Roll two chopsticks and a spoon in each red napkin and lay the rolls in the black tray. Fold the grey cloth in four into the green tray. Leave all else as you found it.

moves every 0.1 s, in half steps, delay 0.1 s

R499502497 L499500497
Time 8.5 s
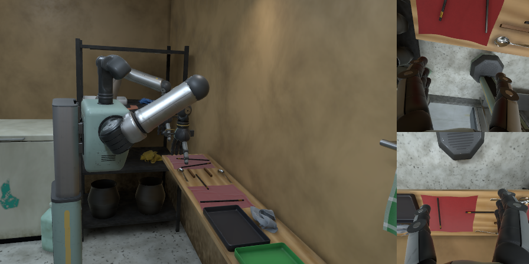C514 R487628643500600500463500593126t500425645i523574647m500574647r477574647e501537572 L457630749499600500538500408126t500576645i523426647m500426647r477426647e387535736

B501502500
B502508499
B505517498
B507526497
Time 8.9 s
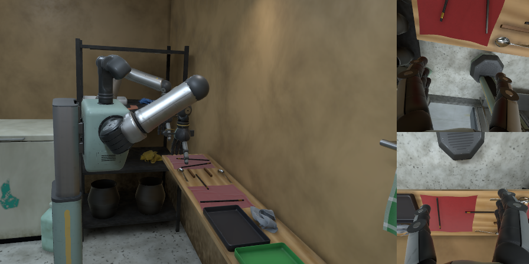C514 R487628645500600500463500593126t500425645i523574647m500574647r477574647e501537575 L457630751499600500538500407126t500576645i523426647m500426647r477426647e387535739

B510534496
B512540495
B514546494
B515551493
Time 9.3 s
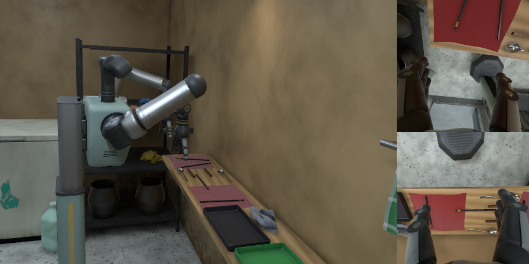C514 R486628660500600500464500593126t500425645i523574647m500574647r477574647e499537586 L457630766499600500537500407126t500576645i523426647m500426647r477426647e387535752

B516556493
B517560493
B518562493
B518562492
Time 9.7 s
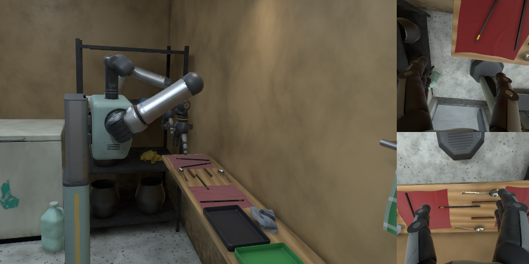C514 R484628688500600500467500594126t500425645i523574647m500574647r477574647e495537616 L458630795499600499534500406126t500576645i523426647m500426647r477426647e388535784

B519562492
B518561492
B517558493
B516555493
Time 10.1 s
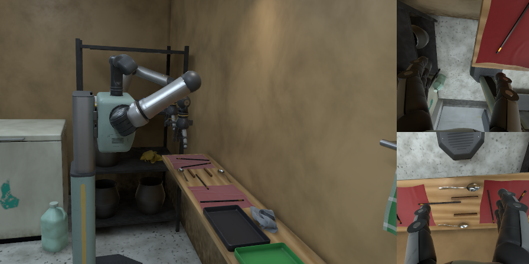C514 R484628711500600500469500595126t500425645i523574647m500574647r477574647e493537635 L460631818499600499532500405126t500576645i523426647m500426647r477426647e389535806

B515551494
B513544495
B511539495
B509532496
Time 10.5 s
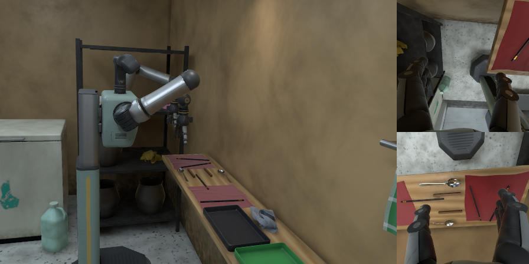C514 R484628731500600500471500596126t500425645i523574647m500574647r477574647e492537657 L461631839499600499531500405126t500576645i523426647m500426647r477426647e390535829

B507523497
B504514498
R499500493 B502507499
hold
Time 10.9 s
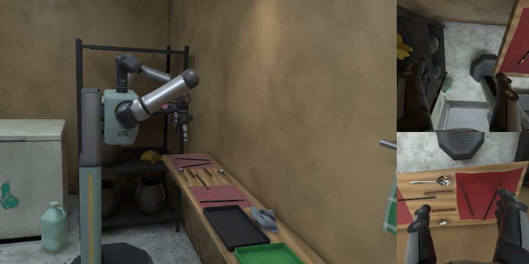C514 R484628740500600500471500596126t500425645i523574647m500574647r477574647e491537667 L462631848499600499530500405126t500576645i523426647m500426647r477426647e391535841

hold
hold
hold
hold
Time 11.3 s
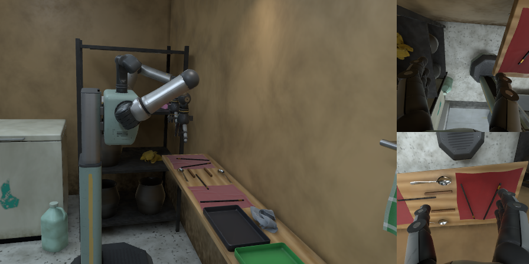C514 R484628740500600500471500596126t500425645i523574647m500574647r477574647e491537667 L462630848499600500530500405126t500576645i523426647m500426647r477426647e391535841

Li500497499r500497499
Li500488494r500488494
Li500486493r500486493
Li500481489r500481489
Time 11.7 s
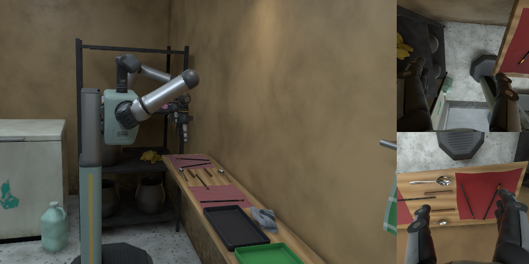C514 R484628740500600500471500596126t500425645i523574647m500574647r477574647e491537668 L462630848499600499530500405126t500576645i523419644m500426647r477419644e391535841

L499500497i500486491r500486491
Li500487490r500487490
Li500491493r500491493
hold
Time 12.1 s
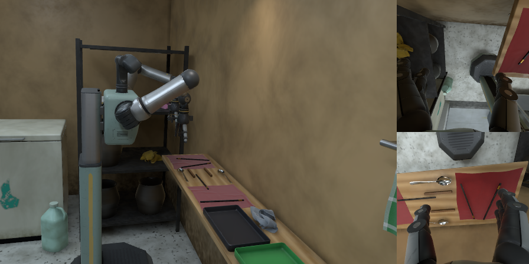C514 R484628740500600500471500596126t500425645i523574647m500574647r477574647e491537668 L462630848499600499530500405126t500576645i523401632m500426647r477401632e391535841

Rt500501500i500499500m500499500r500499500 Li500498498r500498498
R499504493500494500500
R500506487500488500500t500509503i500496501m500496501r500496501
R501508483500482500500t500502500i500498500m500498500r500498500
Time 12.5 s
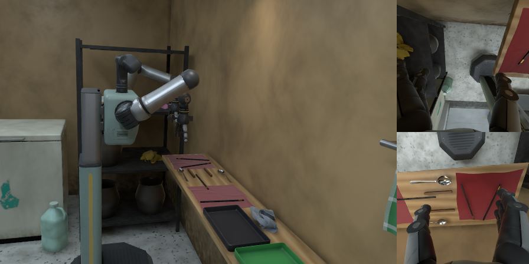C514 R484629739500600500467500594126t500427646i523572647m500572647r477572647e491537667 L462630848499600499530500405126t500576645i523398629m500426647r477398629e391535841

R502510481500480500500t500503500i500496500m500496500r500496500
R501512478500478500500t500501498i500497499m500497499r500497499
R502512477500476500500t500503498i500497499m500497499r500497499
R502512477502474501500t500503499i500496499m500496499r500496499
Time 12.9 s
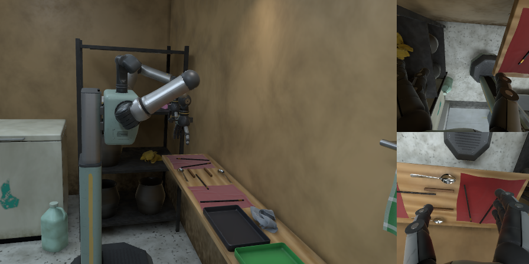C514 R484630735500600500454500589119t500431645i523567647m500567647r477567647e492537664 L462630848499600499530500405126t500576645i523398629m500426647r477398629e391535841

R501514474502472501500t500504500i500495500m500495500r500495500
R502514472500470500500i500495500m500495500r500495500
R502516472500470500500t500504500i500494500m500494500r500494500
R502516472500470500500t500506500i500495500m500495500r500495500e497496479
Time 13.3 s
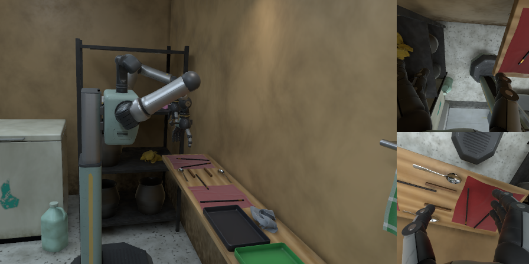C514 R485633730500600500435500576109t500435645i523562646m500562646r477562646e493538659 L462630848499600499530500405126t500576645i523398629m500426647r477398629e391535841

R503516470500468500500t500509500i500494500m500494500r500494500
R503514470501466498500t500509500i500494500m500494500r500494500
R503516470500466500500t500503500i500498500m500498500r500498500
R503516470500466500500t500507501i500494501m500494501r500494501
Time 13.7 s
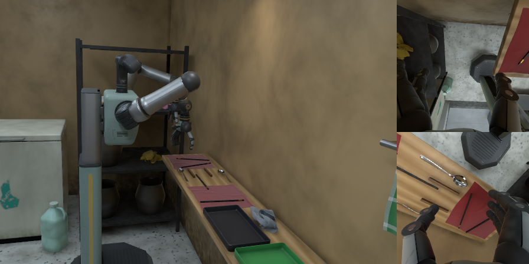C514 R486637723500600500417500555094t500443645i523555646m500555646r477555646e493539653 L462630848499600499530500405126t500576645i523398629m500426647r477398629e391535841

R503518470500466500500t500497499i500497500m500497500r500497500
R503516470500466500500t500501499i500495500m500495500r500495500
R503516470500466500500t500503499i500496500m500496500r500496500
R503516470500468500500t500508500i500495500m500495500r500495500
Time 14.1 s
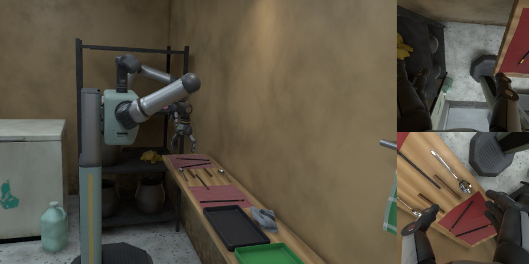C514 R487640718500600500406500534089t500444645i523550647m500550647r477550647e493540649 L462630848499600499530500405126t500576645i523398629m500426647r477398629e391535841

R503516470500468500500t500510500i500495500m500495500r500495500e497500479
R502516472500468500500t500511500i500495500m500495500r500495500e496498480
R501514474501470498500t500509500i500495500m500495500r500495500
R502514472501470498500t500508500i500495500m500495500r500495500
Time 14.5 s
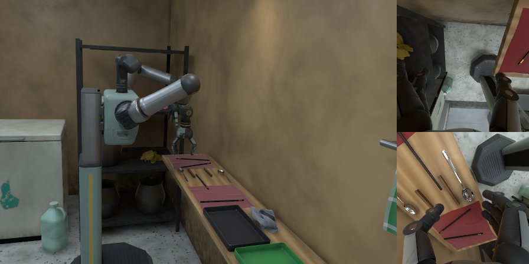C514 R488643712500600500400500510073t500454645i523545647m500545647r477545647e493541644 L462630848499600499530500405126t500576645i523398629m500426647r477398629e391535841

R503514475500472500500t500507500i500495500m500495500r500495500
R503514475500474500500t500504500i500495500m500495500r500495500
R502512477500474500500t500504500i500494500m500494500r500494500
R500510480500476500500t500505500i500495500m500495500r500495500
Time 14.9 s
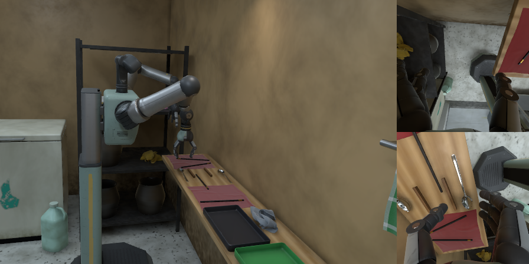C514 R489646706500600500401500486059t500461645i523538647m500538647r477538647e492543638 L463630848499600499530500405126t500576645i523398629m500426647r477398629e391535841

R500512480500478500500t500505500i500495500m500495500r500495500
R501512483500480500500t500505500i500495500m500495500r500495500
R502508486500484500500t500505500i500495500m500495500r500495500
R501506489500490500500t500505500i500495500m500495500r500495500e495494496
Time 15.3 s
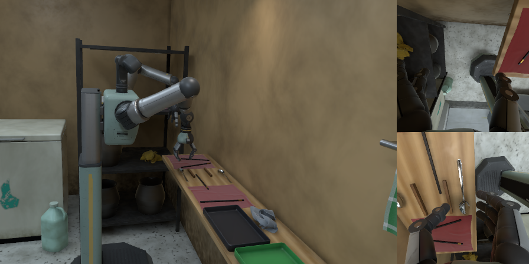C514 R490648702499600500404500471048t500466645i523532647m500532647r477532647e492544635 L463630848499600499530500405126t500576645i523398629m500426647r477398629e391535841

Rt500505499i500498499m500498499r500498499e496494500
Rt500512497i500494499m500494499r500494499
Rt500501500i500498500m500498500r500498500
R498500499t500505499i500497500m500497500r500497500
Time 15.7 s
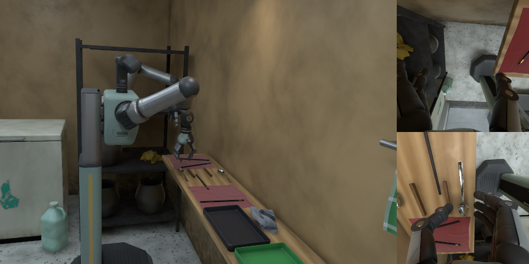C514 R490648702499600500405499469035t500474644i523527646m500527646r477527646e492543635 L462630848499600499530500405126t500576645i523398629m500426647r477398629e391535841

Rt500496502i500501501m500501501r500501501 L498500499
Rt500497501 L495500502500498500500
L493500506499496497500
L489500508497494496500
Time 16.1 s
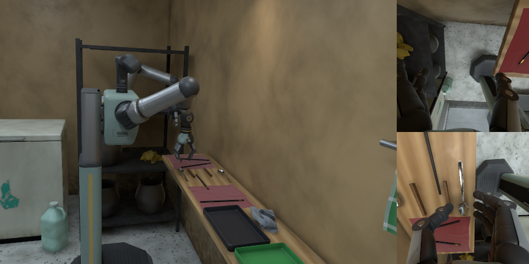C514 R490648702499600500405500469039t500471645i523528647m500528647r477528647e492543635 L462630849500600499531499405126t500576645i523398629m500426647r477398629e390535841

L486502511497494496500
L484502515497492496500e478504505
L482502516495488496500e473506505
L478504518494486495500e467514509
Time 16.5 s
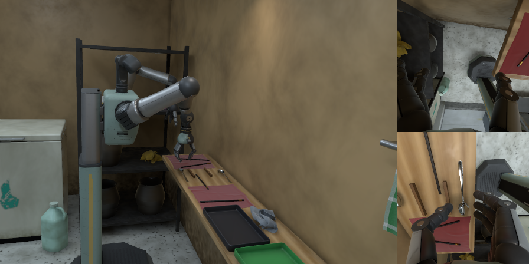C514 R490648702499600500405500469040t500471645i523528647m500528647r477528647e492543635 L459630852503600496538495407126t500576645i523398629m500426647r477398629e385537843

L475506519492486494500e462518511
L476508518491486491500e459522512
L475512515491486491500e458528513
L476518513488484492500e458532513
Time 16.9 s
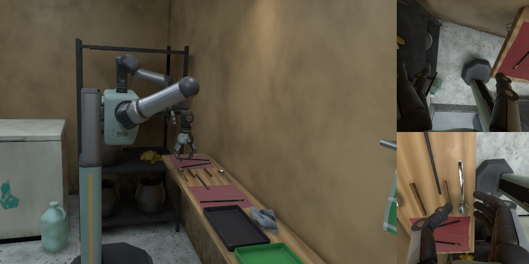C514 R490648702499600500405500469040t500471645i523528647m500528647r477528647e492543635 L455632855509599491546488412126t500576645i523398629m500426647r477398629e378541845

L477522511486484491500e458538513
L480524506485484490500e460544514
L483530499482486491500
L488534492480486491500
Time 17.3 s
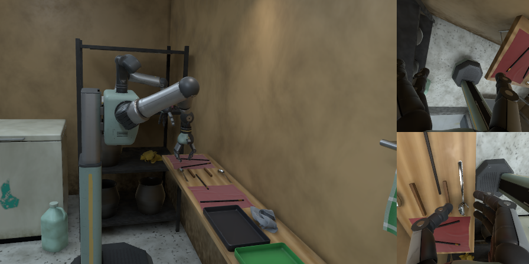C514 R490648702499600500405499469040t500471645i523528647m500528647r477528647e492544635 L450637857517597481555475420126t500576645i523398629m500426647r477398629e368549848

L496538485480488491500
L502540477480490491500e480562515
L511542468477492492500e485574517
L520542458476494491500e495576515
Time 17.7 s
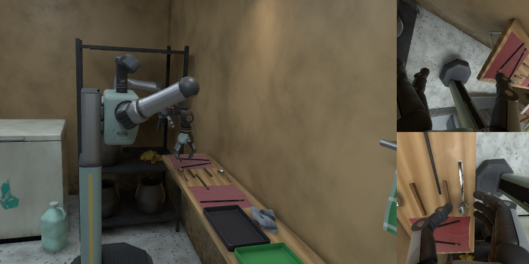C514 R490648702499600500405500469040t500471645i523528647m500528647r477528647e492543635 L451645853526591468559459431126t500576645i523398629m500426647r477398629e362562851

L528542449476498491500e502574514
L536538442477502492500e513572515
L543536432477504493500e527570513
L549530424477506493500e533568509
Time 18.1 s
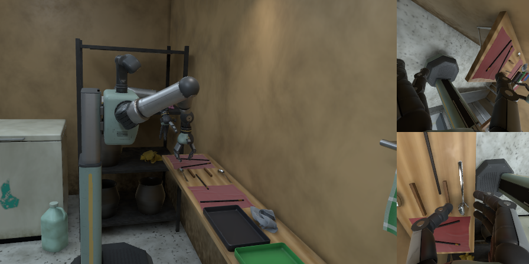C514 R490648702500600500405500469040t500471645i523528647m500528647r477528647e492543635 L458654841532582452556443440126t500576645i523398629m500426647r477398629e363579855

L553524417478510494500e544562510
L558516410481514493500e557556507
L565510400483518494500e571548505
L559508399486518498500e574538502
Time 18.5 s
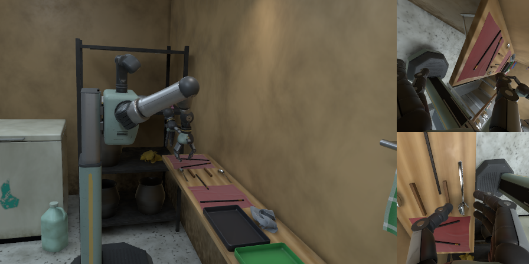C514 R490648702500600500405500469040t500471645i523528647m500528647r477528647e492543635 L470658822530572437549432446126t500576645i523398629m500426647r477398629e372593857

L553500401490518498500e577526501
L550496400495522497500e584520495
L545494404500522500500e590510492
L541494404504524502500e595498487
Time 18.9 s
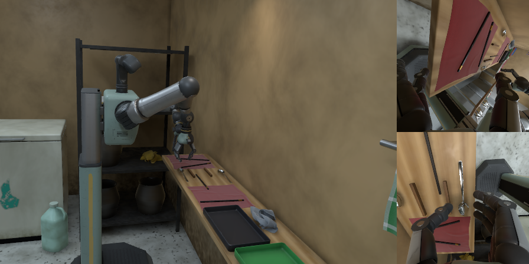C514 R490648702500600500405500469040t500471645i523528647m500528647r477528647e492543635 L483658798519567428538428442126t500576645i523398629m500426647r477398629e395600856

L536492411509524500500e595486485
L530490419513524500500e589472480
L522490426515522501500e584460478
L519490436518520500500e580452476
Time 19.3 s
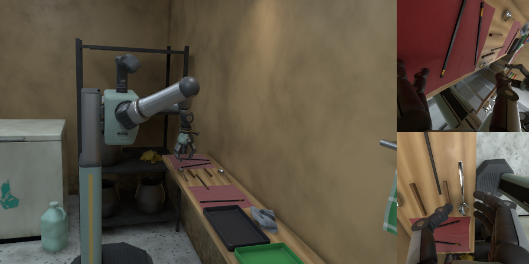C514 R490648702500600500405500469040t500471645i523528647m500528647r477528647e492543635 L490656782507572431528433432126t500576645i523398629m500426647r477398629e410597853

L516492448522520500500e574448469
L513494459524518500500e570446469
L511494468525518499500e563438466
L510492478528514498500e555440464
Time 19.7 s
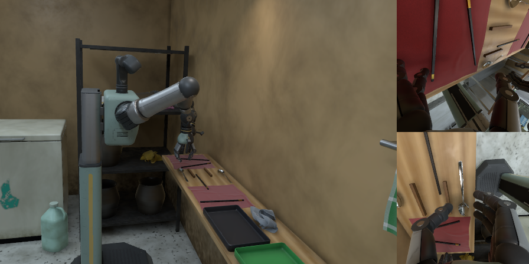C514 R490648702500600500405500469040t500471645i523528647m500528647r477528647e492544635 L493654772497583444517445418126t500576645i523398629m500426647r477398629e427586847

L510492487528512498500e551438458
L508494497528512498500e541436460
L511492505529510496500e536436457
L509490509528506498500e528438460
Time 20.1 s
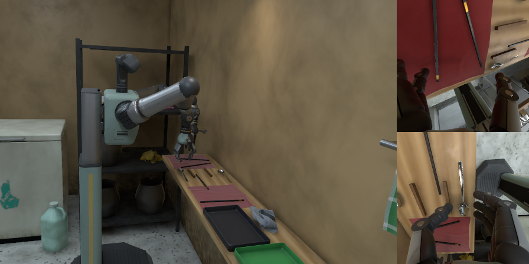C514 R490648702499600500405499469040t500471645i523528647m500528647r477528647e492543635 L496653770494593463507464407126t500576645i523398629m500426647r477398629e437572839

L509488513526506497500e522442462
L509488518524506496500e517446464
L508488519522504495500e512450466
L508486519520502494500e508456469
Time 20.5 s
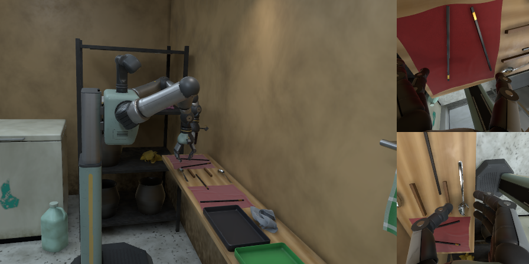C514 R490648702499600500405500469040t500471645i523528647m500528647r477528647e492543635 L498650774496598482503482402126t500576645i523398629m500426647r477398629e442559830

L508486519520500496500e507462470
L508488517517500497500e506468474
L504490515512502497500e503474479
L503492512510502498500e501478483
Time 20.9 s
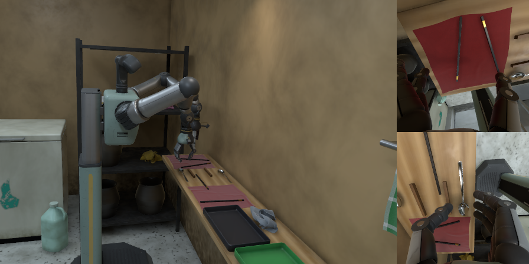C514 R490648702499600500405500469040t500471645i523528647m500528647r477528647e492543635 L501647779499600496501496400126t500576645i523398629m500426647r477398629e444550823

L502494510508500497500e502484487
L500496504
hold
L497502501502500501500
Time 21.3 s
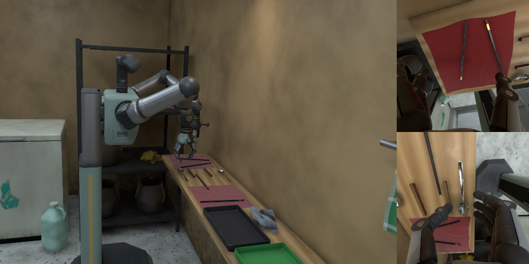C514 R490648702500600500405500469040t500471645i523528647m500528647r477528647e492543635 L501646781500600499501499400126t500576645i523398629m500426647r477398629e444548822

hold
hold
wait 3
L496502498
hold
